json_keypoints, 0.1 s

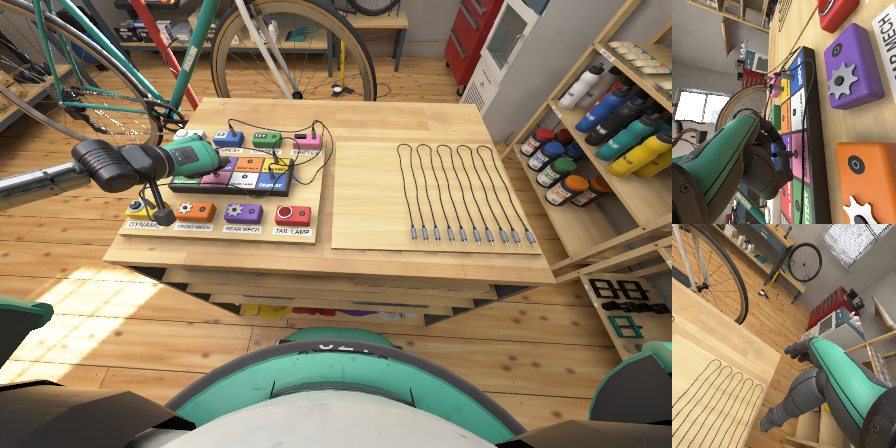R 572 -302 430, 0 0 -100, 100 0 0, 96, tips 15 -12 123, 21 106 124, 4 106 125, -13 107 122, -28 104 102. L 506 331 64, 52 27 -81, -56 83 -8, 0, tips 17 -36 107, 18 -58 109, 7 -45 63, -10 -43 56, -22 -42 51. Base. Head 3 53. Camera 120 3 472, 51 3 -86, 5 -100 -1
{"right": {"points": [572.2, -301.6, 550.3, 513.9, -301.7, 430.5, 629.9, -301.5, 430.2], "thumb": [14.9, -12.0, 123.1], "index": [21.1, 105.6, 124.2], "middle": [3.9, 106.3, 125.3], "ring": [-12.6, 106.7, 121.6], "little": [-28.2, 104.4, 102.2]}, "left": {"points": [443.4, 298.4, 161.4, 500.1, 338.9, 63.2, 511.3, 322.4, 64.9], "thumb": [16.6, -36.2, 106.7], "index": [18.3, -57.6, 109.2], "middle": [6.5, -44.9, 62.5], "ring": [-10.2, -43.3, 55.8], "little": [-21.9, -42.3, 50.7]}, "base": [0.0, 0.0, 0.000], "head": [0.051, 0.920]}

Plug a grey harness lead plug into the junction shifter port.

{"right": {"points": [572.8, -300.2, 550.5, 514.4, -300.4, 430.7, 630.4, -300.2, 430.3]}, "left": {"points": [443.4, 299.9, 156.6, 498.9, 341.0, 57.9, 510.2, 324.4, 59.4], "thumb": [20.9, -61.4, 87.5], "index": [24.3, -32.0, 88.0], "middle": [6.5, -44.7, 62.8], "ring": [-10.3, -43.6, 55.7], "little": [-21.5, -42.3, 50.6]}}
